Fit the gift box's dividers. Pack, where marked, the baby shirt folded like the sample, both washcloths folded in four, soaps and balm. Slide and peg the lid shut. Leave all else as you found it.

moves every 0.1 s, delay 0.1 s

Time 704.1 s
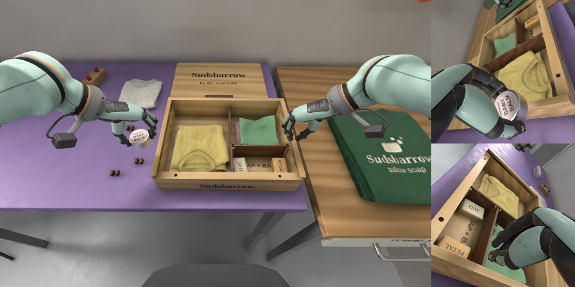C554 R552594324500600500406500534004t513531605i518548606m503548605e625546264 L456589318501600500413500450038t512489604i518438605m504438605e375553267 E500545

R533486513500515500500
R533486513500515499500 Lt502482498m500506499
R534486513500515499500
R532486512501515500500
R528487511501513500500
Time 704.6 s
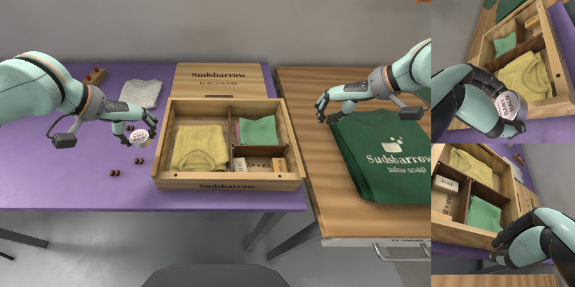C554 R571587332500600500420500560004t513531605i518548606m503548605e628539256 L456589318501600500413500450038t513489605i518438605m503438605e375553267 E500545

R522489509500510499500
R517492506500508499500
R510495503
R503497500500501500500
hold
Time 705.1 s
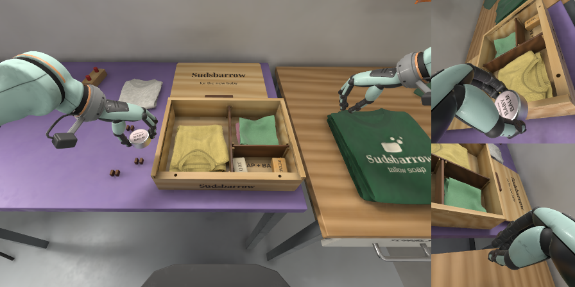C554 R581583336500600500429500571004t513531605i518548606m503548605e628537255 L456589318500600500413500450038t513489605i518438605m503438605e375553267 E500545

hold
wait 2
R499499499
R498499499
hold
hold
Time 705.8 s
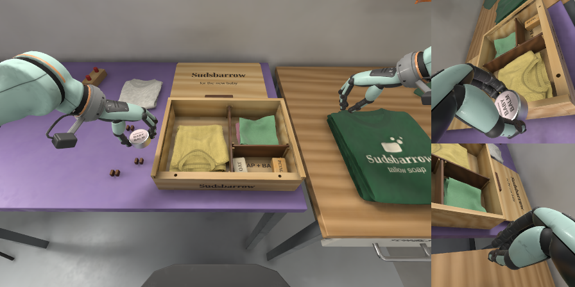C554 R580583336500600500429500571004t513531605i518548606m503548605e628538255 L456589318500600500413500450038t513489605i518438605m503438605e375553267 E500545

R500498499 L506499499
L514499499500499500500
L521499499
L527499498500498500500
L533499498t500482497
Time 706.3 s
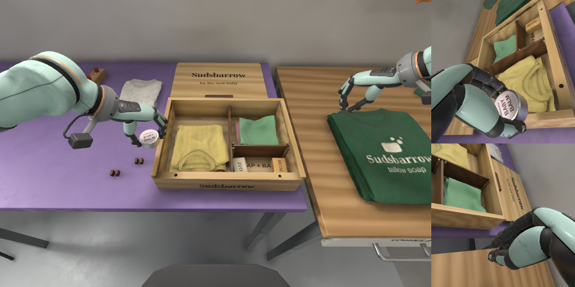C554 R580583336500600500429500571004t513531605i518548606m503548605e628538255 L464589318500600500414500449038t513489605i518438605m503438605e378554272 E500545

L536499499501498500500
L537499499501498500500
L537499498500498500500
L536499498500497499500
L536499498
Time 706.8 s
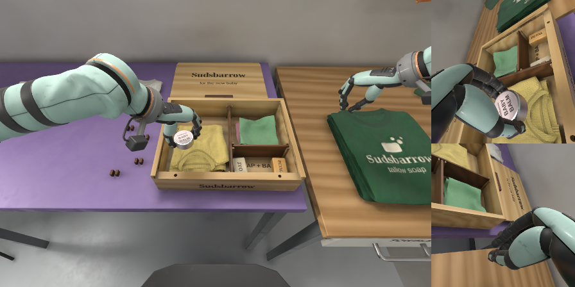C554 R580583336500600500429500571004t513531605i518548606m503548605e628537255 L486590317500600499417500445038t512489605i518438605m503438605e395558289 E500545

L536499498501498500500
L536499498501498500500
L536499499500498500500
L536499499500497499500e536505515
L536500498
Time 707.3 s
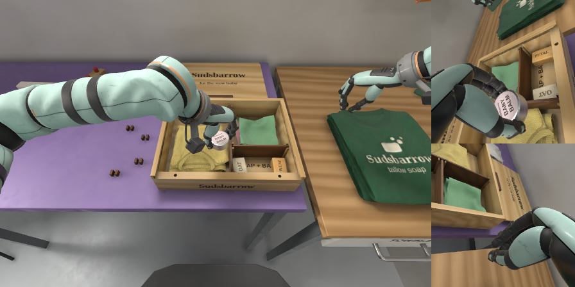C554 R580583336500600500429500571004t513531605i518548606m503548605e628537255 L506590317500600500419500441038t512489605i518438605m503438605e414558300 E500545

L535503498501498500500
L533508499501498500500
L532514499500498499500
L530517498500498499500
L528519498500498499500
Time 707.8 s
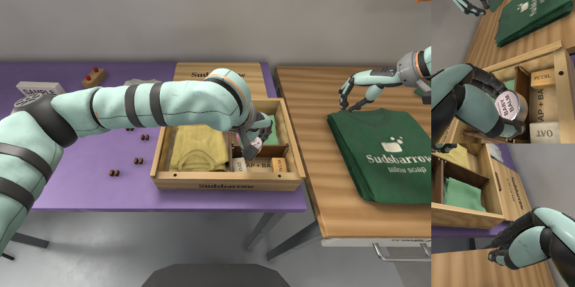C554 R580583336500600500429500571004t513531605i518548606m503548605e628537255 L525596317499600500422499438038t512489605i518438605m503438605e433561303 E500545

L520522499
L510525499
L503521499
L500515499
L499507499501499500500
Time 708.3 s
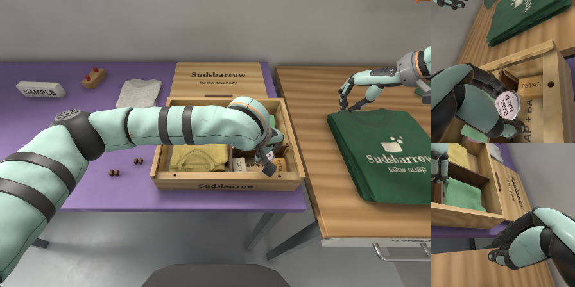C554 R580583336500600500429500571004t513531605i518548606m503548605e628537255 L532607316500600499422500437038t512489605i518438605m503438605e439568302 E500545

hold
hold
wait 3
L498498499
L497498499
hold
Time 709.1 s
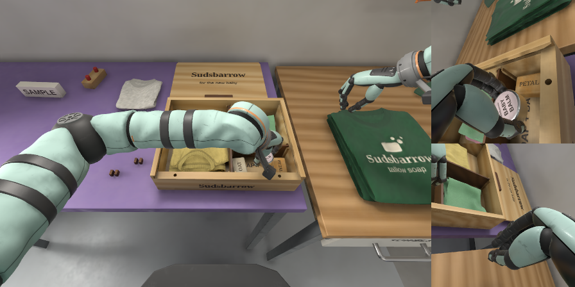C554 R580583336500600500429500571004t513531605i518548606m503548605e628537255 L531609317500600500423500437038t512489605i518438605m503438605e439570301 E500545

Lt502482497
hold
hold
L499499499
L499501499
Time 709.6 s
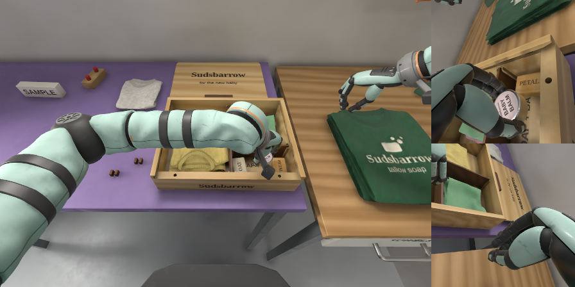C554 R580583336500600500429500571004t513531605i518548606m503548605e628537255 L531609317500600500423500437038t513489605i518438605m503438605e438570301 E500545

L500503499
L500503499
L499504499
L499504499
L499504499
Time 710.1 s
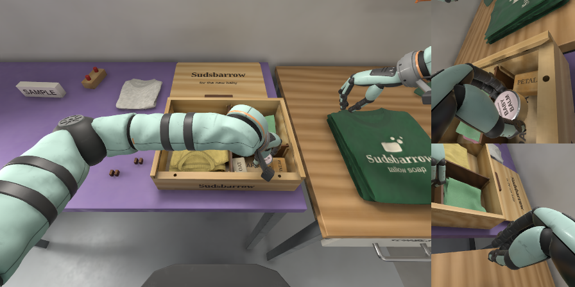C554 R580583336500600500429500571004t513531605i518548606m503548605e628537255 L531611317500600500423500437038t513489605i518438605m503438605e439571301 E500545

L499504499
L500504499
L500504499
L499504499
L499504499
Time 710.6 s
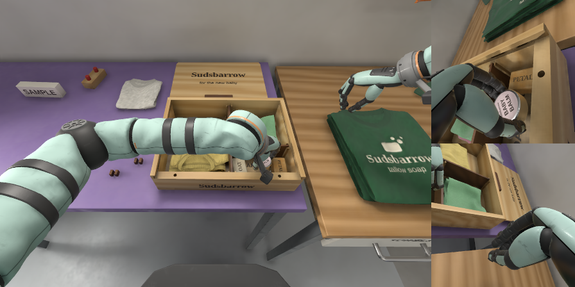C554 R580583336500600500429500571004t513531605i518548606m503548605e628537255 L531614317500600500423500437038t513489605i518438605m503438605e439573300 E500545

L499504499500501499500
L499504499
L499504499500500500500
L499504499
L499504499
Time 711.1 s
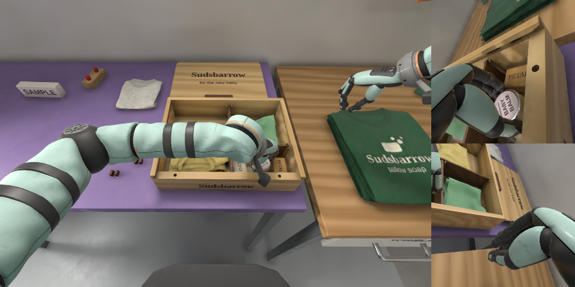C554 R580583336500600500429500571004t513531605i518548606m503548605e628537255 L532618317500600500422500437038t513489605i518438605m503438605e438575299 E500545

L499503499
L499503499
L499504499
L499504498
L499504499
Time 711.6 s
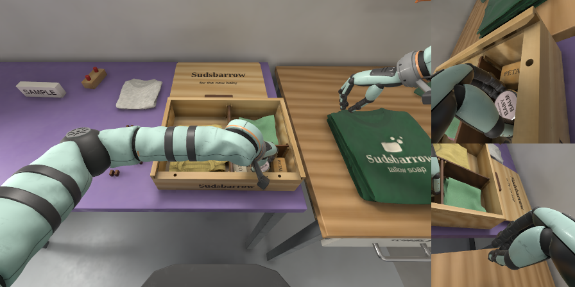C554 R580583336500600500429500571004t513531605i518548606m503548605e628537255 L531621317500600500422500437038t513489605i518438605m503438605e438577299 E500545

L500503499
L500502499
L499501499
hold
hold
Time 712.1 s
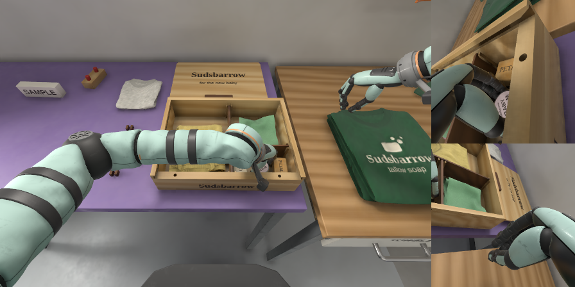C554 R580583336500600500429500571004t513531605i518548606m503548605e628537255 L532623317500600500422500437038t513489605i518438605m503438605e439578298 E500545

Lt500486498i500510498
Lt500495500i500504500m500502500
Lt500501500i500499500m500499500
Lt500501500
Lt500501500i500498500m500498500
Lt500502500i500498500m500497500
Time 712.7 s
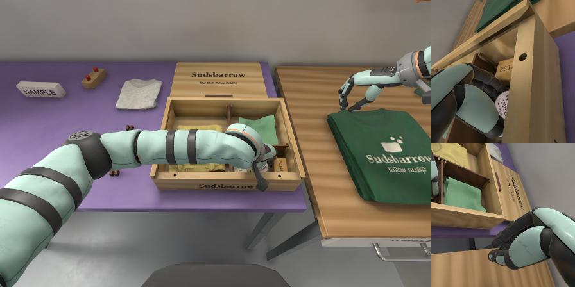C554 R580583336500600500429500571004t513531605i518548606m503548605e628537255 L532623317500600500422500437042t513491605i518436606m503437606e439578298 E500545

Lt500503500i500497500m500497500
hold
Lt500499500i500497500m500497500
hold
Li500497500
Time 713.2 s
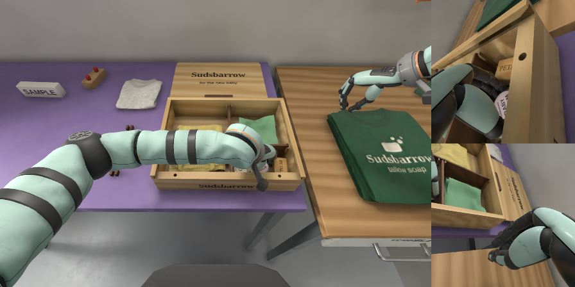C554 R580583336500600500429500571004t513531605i518548606m503548605e628537255 L532623317500600500422500437047t513493605i518433606m503433606e439578298 E500545

hold
hold
L500492499i500497500
L500485499
L499477500
L498471499
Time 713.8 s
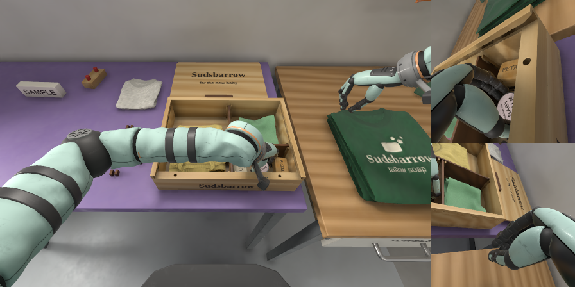C554 R580583336500600500429500571004t513531605i518548606m503548605e628537255 L532619317500600500422500437048t513491605i518430606m503432606e439575299 E500545

L496467500t500499500i500501500
L492465501i500502500
L486465501499499500500t500498500
L482467502
L479469503
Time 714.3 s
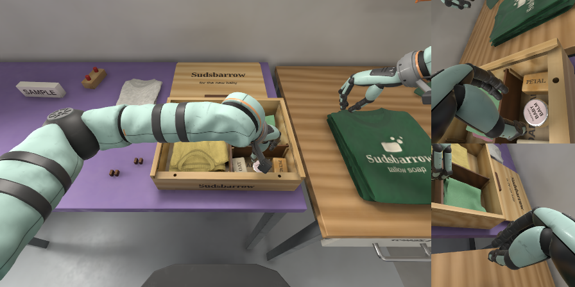C554 R580583336500600500429500571004t513531605i518548606m503548605e628537255 L528603317500600500423500437046t513491605i518432606m503432606e435566302 E500545

L477471504
L473477506
L468485508
L466490510500499500500
L465494511
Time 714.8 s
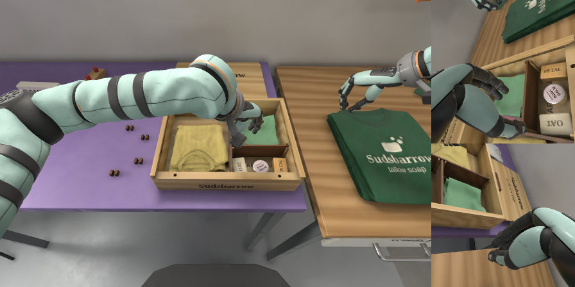C554 R580583336500600500429500571004t513531605i518548606m503548605e628537255 L513589322501600500423500436045t513490605i518432606m503432606e419557302 E500545

L464495510500499501500
L464495510500498501500
L465495510500498500500
L465496511
L465495511500499500500e476501486
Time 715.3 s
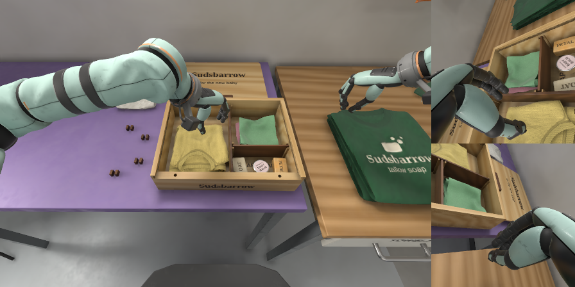C554 R580583336500600500429500571004t513531605i518548606m503548605e628537255 L494587328501600500425500434045t513490605i518432606m503432606e403556295 E500545

L465495510e478501486
L465495510500498500500
L464495511
L464495511500499501500
L465495510500499501500
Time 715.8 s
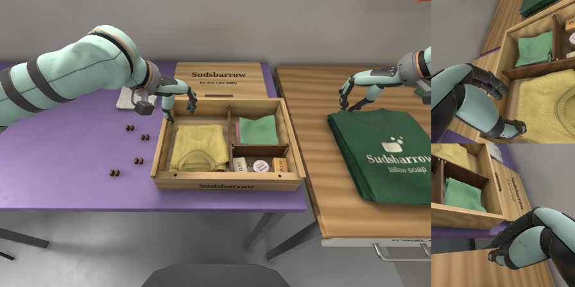C554 R580583336500600500429500571004t513531605i518548606m503548605e628537255 L476585334501600500426500433045t513490605i518432606m503432606e393555288 E500545

L465495510500499500500
L466495510500498500500
L468496509
L472496509
L478497506500499500500
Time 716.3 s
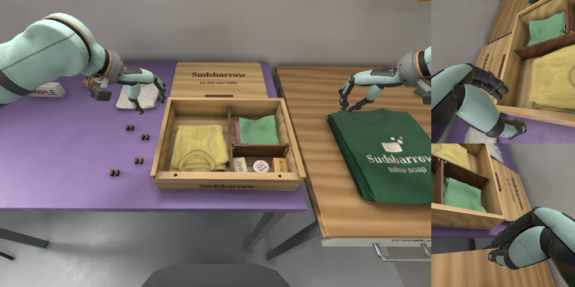C554 R580583336500600500429500571004t513531605i518548606m503548605e628537255 L458583340501600500428500431045t513490605i518432606m503432606e384553280 E500545

L484497504
L492498502
hold
hold
hold
hold
